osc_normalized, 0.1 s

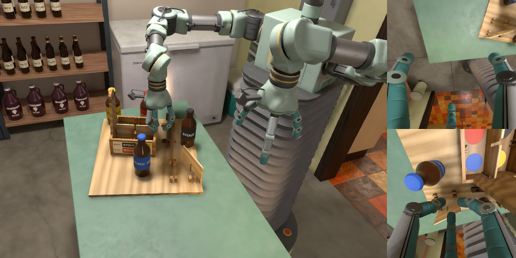R 552 -171 186, 2 11 -99, -98 -22 -5, 26, tips 0 -21 147, 18 11 147, -18 10 146. L 545 245 411, -1 0 -100, 7 -100 0, 142, tips 0 82 147, 71 -41 147, -71 -41 147. Base. Camera 1089 536 860, -57 -56 -61, -75 66 8

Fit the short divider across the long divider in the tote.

[-0.094, 0.089, -0.062, 0.014, 0.009, -0.100, 0.63, 0.000, 0.000, 0.000, 0.000, 0.000, 0.000, 0.000, 0.000, 0.000, 0.000, 0.000, 0.000, 0.000, 0.000, 0.000, -1.00, 0.000, 0.000, 0.000, 0.000, 0.000, 0.000, 0.000, 0.000, 0.000, 0.000, 0.000, 0.000]
